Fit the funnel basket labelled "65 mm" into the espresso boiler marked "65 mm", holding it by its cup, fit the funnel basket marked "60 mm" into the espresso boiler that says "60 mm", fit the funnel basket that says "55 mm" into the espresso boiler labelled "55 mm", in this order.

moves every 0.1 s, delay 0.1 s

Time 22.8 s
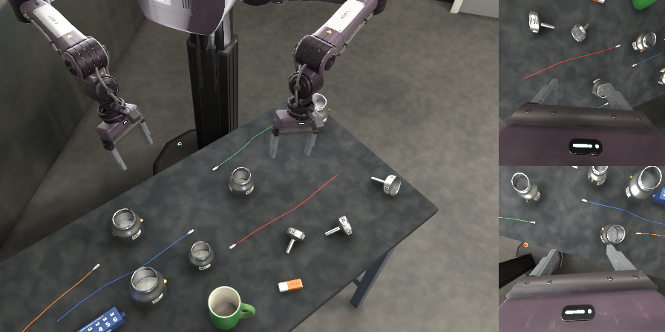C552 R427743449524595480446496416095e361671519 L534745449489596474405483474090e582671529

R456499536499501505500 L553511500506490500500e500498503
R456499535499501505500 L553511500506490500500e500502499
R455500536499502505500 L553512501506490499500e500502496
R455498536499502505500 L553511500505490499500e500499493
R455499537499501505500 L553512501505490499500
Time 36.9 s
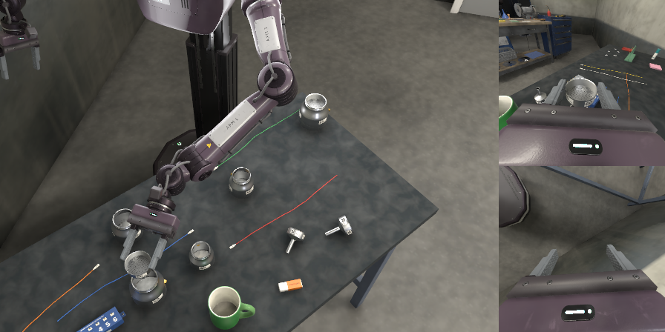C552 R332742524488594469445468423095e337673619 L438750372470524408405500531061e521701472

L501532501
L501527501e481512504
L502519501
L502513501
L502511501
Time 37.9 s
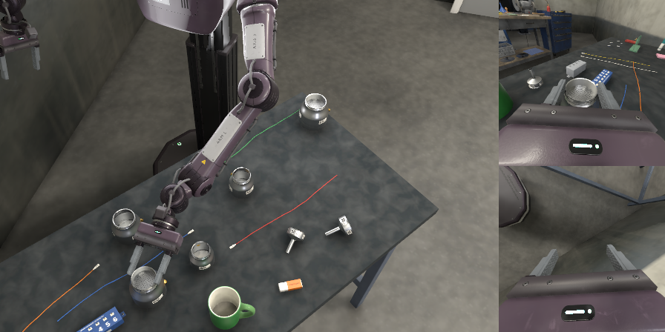C552 R332742524488594469445468423095e337673619 L438770372470524408405500531061e510711476

L502500501501500501529
hold
L502500501500500500500
hold
hold
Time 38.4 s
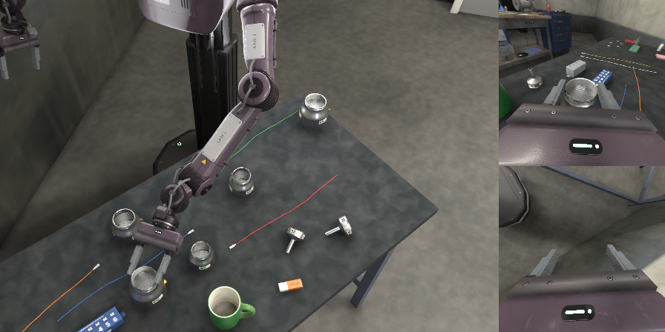C552 R332742524488594469445468423095e337673619 L438770372469524408405499531068e510711476

hold
hold
hold
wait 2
L502492503
L503484506500500500495
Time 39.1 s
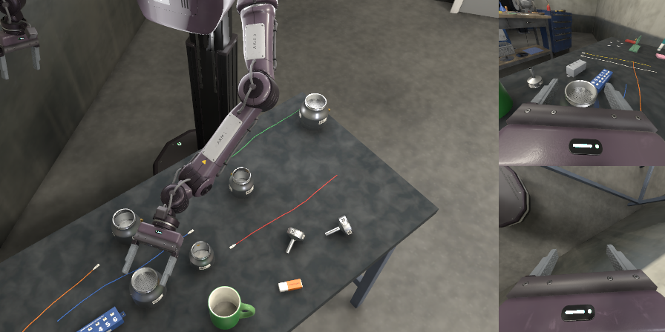C552 R332742524488594469445468423095e337673619 L438771372469525408405499531090e510711476

L505471511
L507461516500500499500e531479494
L512460517500501494500e534474495
L518466516500503488500e534474498
L526478514500506481500e534474501
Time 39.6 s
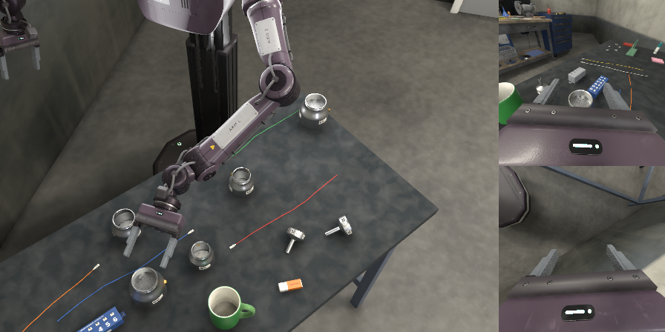C552 R332742524488594469445468423095e337673619 L441755378470526408405503532085e525701474

L532488512500509474500e533473504
L537495511500511469500e530475506
L540498511501513467500e530474509
L542499512501515466500e529474511
L542499512501516466500
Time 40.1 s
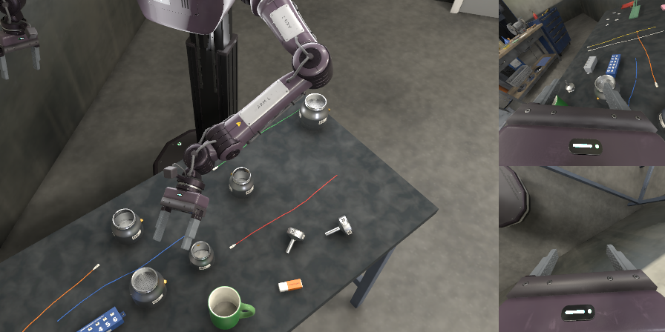C552 R332742524488594469445468423095e337673619 L459748385471541414425547547085e544687477

L542500512501517467500
L541501512502519468500
L541501513502520470500
L541502513502521471500
L541502512502522471500
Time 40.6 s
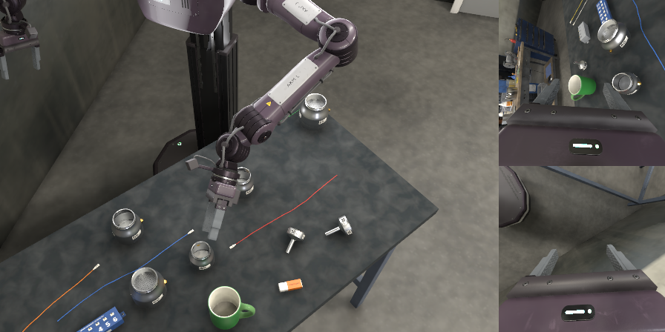C552 R332742524488594469445468423095e337673619 L481748391474560424485575564085e558676485

L541502512502523472500
L540503513503524473500
L540503513503525474500
L541504513503526475500
L541505513504527476500
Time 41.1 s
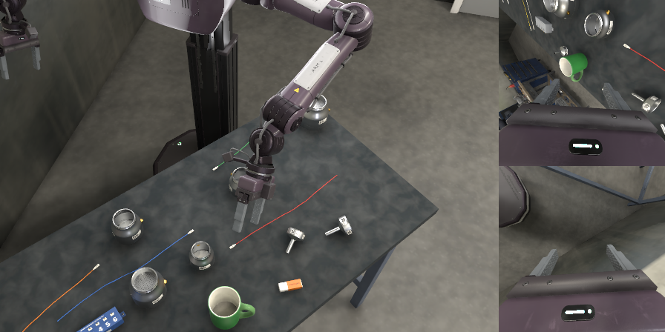C552 R333742524488594469445468423095e337673618 L504750398478575438552563558085e567673495

L540505513504529478500
L540505513505529479500
L541506514505530479500
L540506513505531481500
L540506513505531483500
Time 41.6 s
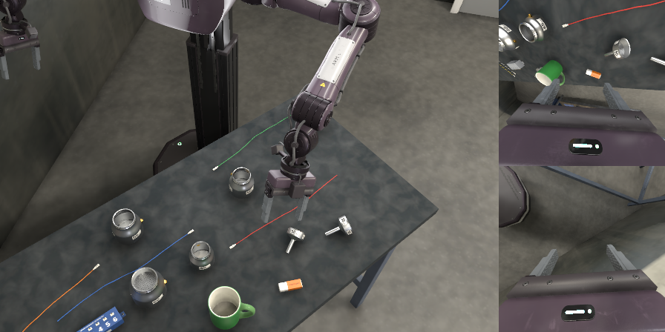C552 R333742524488594469445468423095e337673618 L526753405484588455595527519085e571672500

L540507514506532483500
L541508514507533484500e497496496
L540508514507533486500e495496494
L540508514507534488500e494497492
L540509514508534489500e493495489
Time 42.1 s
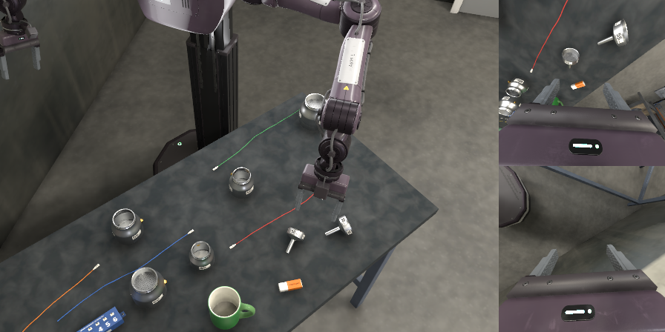C552 R333742524488594469445468423095e337673618 L549758412490596474592499460085e571671500

L540509514508534490500
L539509513508534491500
L536510513508531493500
L530508511507527496500
L521505509505519497500
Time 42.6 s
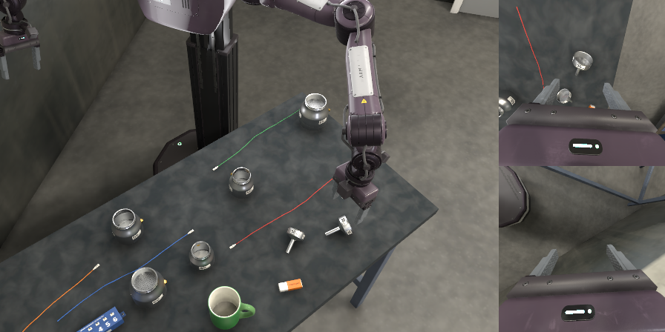C552 R333742524488594469445468423095e337673618 L570763419497600494549496413085e566670493

L512503505503511498500
L506501503501505499500
L502499502
hold
L499499501500500500500
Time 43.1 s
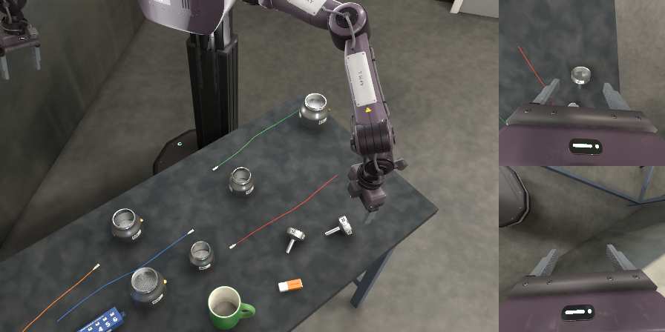C552 R333742524488594469445468423095e337673618 L577765421499600500530500405085e563670490

L499499501
L499500501
L499505502
L499512502
L499520501500501500500
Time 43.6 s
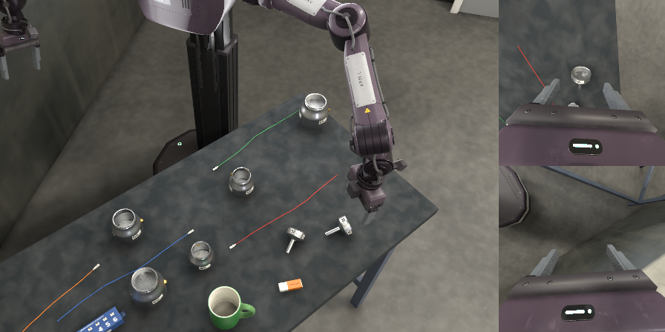C552 R333742524488594469445468423095e337673618 L577766421499600500530500405085e563670489

L499526501
L499527501
L499524501
L500522502
L500521502
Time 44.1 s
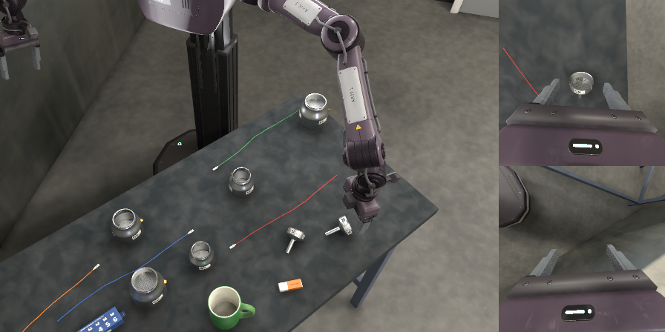C552 R333742524488594469445468423095e337673618 L577780421499600500529501404085e559676486

L499515501
L499508501
L500503501
hold
hold
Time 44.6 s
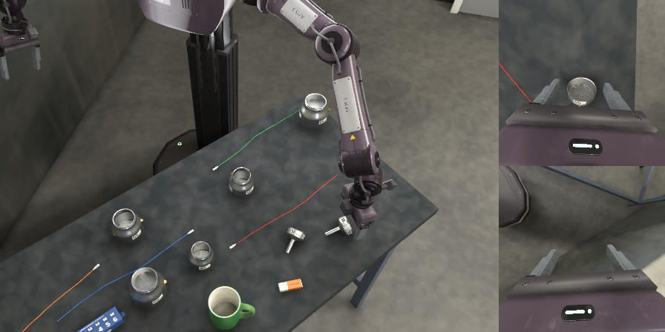C552 R333742524488594469445468423095e337673618 L577788421499600500530500404085e557680484

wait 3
L499499502
hold
L499498501
hold
hold
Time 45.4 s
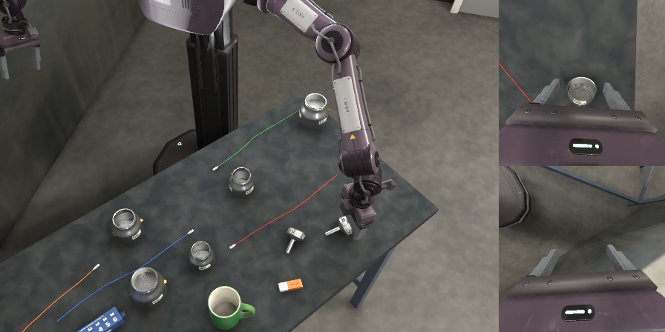C552 R333742524488594469445468423095e337673618 L576788421499600500530500404085e557680484

L500499502500500500460
L500499502500500500460
L500499501500500500460
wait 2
L500499501500500500460
L500499501500500500460
L499499502500500500490
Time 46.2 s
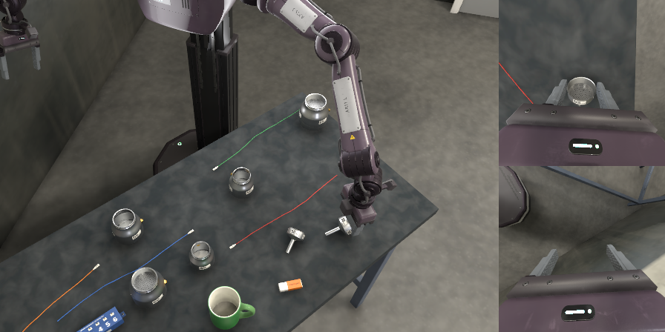C552 R333742524488594469445468423095e337673618 L576788421498600500530500404056e556680484

L499494502500500500490
L500485501500500500490
L499472501500499500500
L496458501499498500500
L487455502499493502500
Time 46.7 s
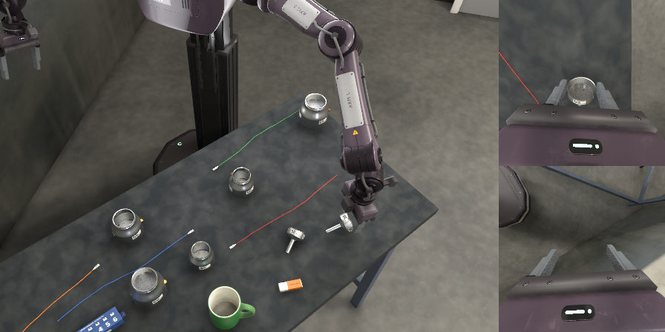C552 R333742524488594469445468423095e337673618 L576781421499600500530500405056e559676486

L476461502499486505500
L464467500499479507500
L452468499499472510500
L445469499499469512500
L443470500500467513500
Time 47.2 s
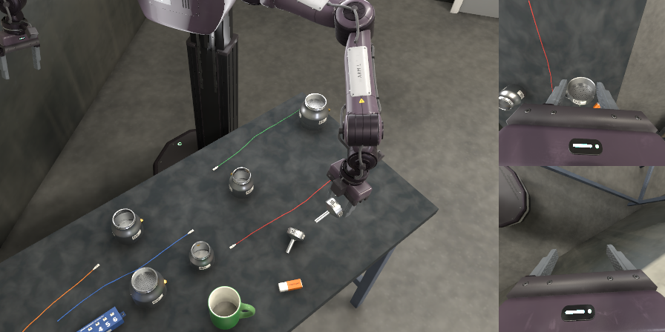C552 R333742524488594469445468423095e337673618 L560761420489599495559503419056e567670495

L443472500501467514500
L443474500502467515500
L442478499504467516500
L442480499506468517500
L443483499507469517500
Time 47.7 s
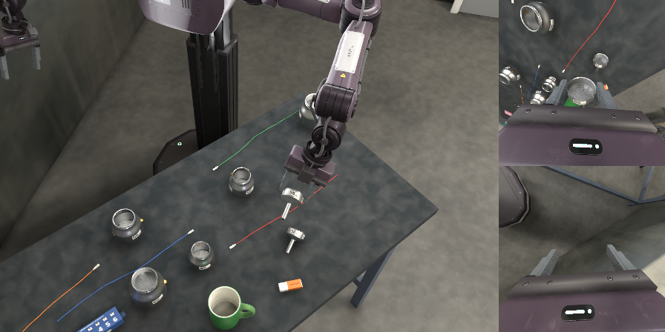C552 R333742524488594469445468423095e337673618 L529746420470594485592525469056e571670501

L443485499507469518500
L444487500508470518500e498498498
L444489500510471519500e496496494
L444491499511472520500
L444495499513473520500
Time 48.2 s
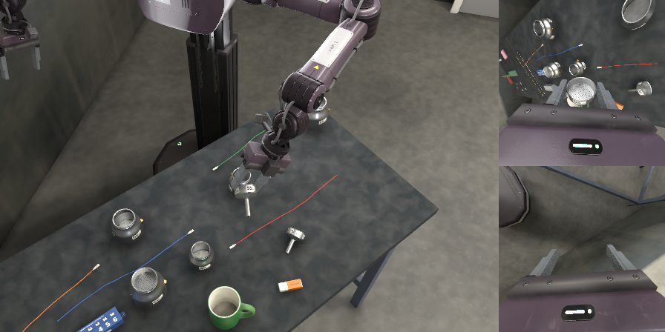C552 R333742524488594469445468423095e337673618 L497739419451584476579554528056e570670499

L444498499514473520500
L444500499514474521500
L444502500515475522500
L445504499516476522500
L445507499517478522500e478510477
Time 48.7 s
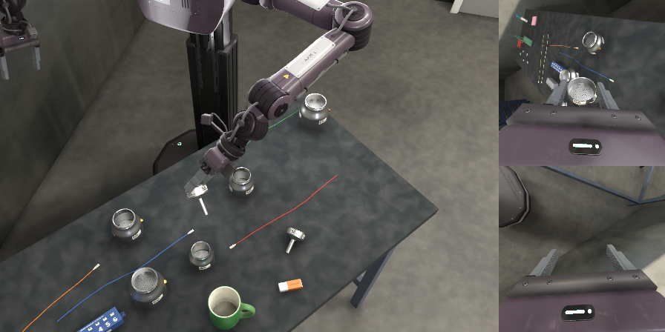C552 R332742524488594469445468423095e337673618 L466738418435569468529562573056e564672491

L445510499518479523500e473512475
L445513499519480524500
L446516499520481524500
L449517500519483522500
L455516500517486520500
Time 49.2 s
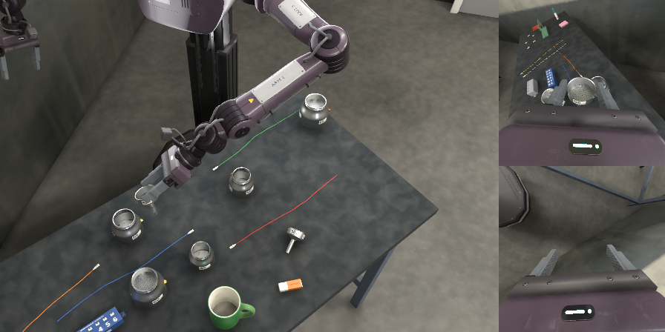C552 R332742524488594469445468423095e337672618 L434744417423551462475531592056e550681479

L466514500514489516500e473523490
L479510500509493511500
L490505500505496506500
L498502500
hold
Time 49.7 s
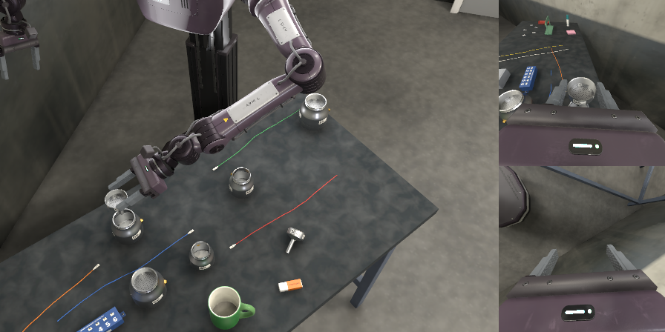C552 R332742524488594469445468423095e337673619 L417750417418539458454500589056e538692475

hold
hold
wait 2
L502500500
hold
hold
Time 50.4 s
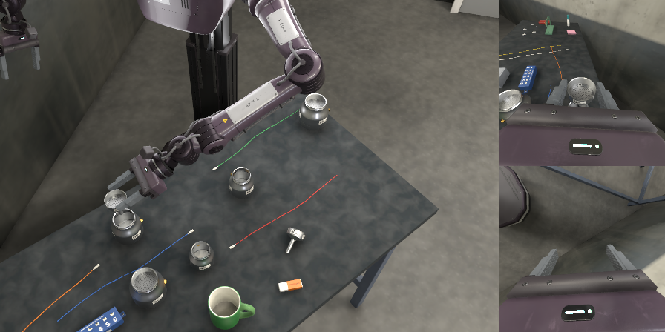C552 R332742524488594469445468423095e337673619 L417750417418539458454500589056e538692475

hold
L502506501
L502514501
L502523500
L503528500
